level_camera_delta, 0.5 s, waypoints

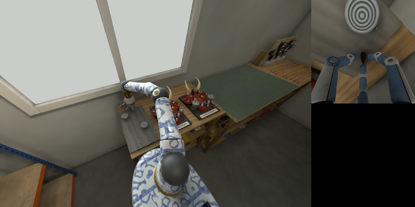R -221 713 623, 0 100 0, -51 0 86, 28, tips 0 -23 146, 19 11 147, -19 11 147. Base. Camera 1612, 0 72 69, 100 0 0

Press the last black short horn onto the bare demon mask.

R500516500500500500472t500510500i491495500m509495500 B500500500
